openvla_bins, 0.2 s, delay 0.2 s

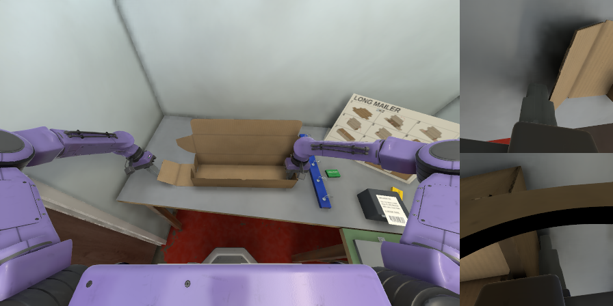R 295 123 748, 0 70 71, 100 2 -2, 10. L -347 98 737, 38 66 64, 92 -26 -28, 0. Base. Head 0 53. Camera 688, 0 -61 -80

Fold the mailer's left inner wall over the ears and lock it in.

128 128 128 128 128 128 21 140 125 124 127 134 122 1 128 128 128 128 128
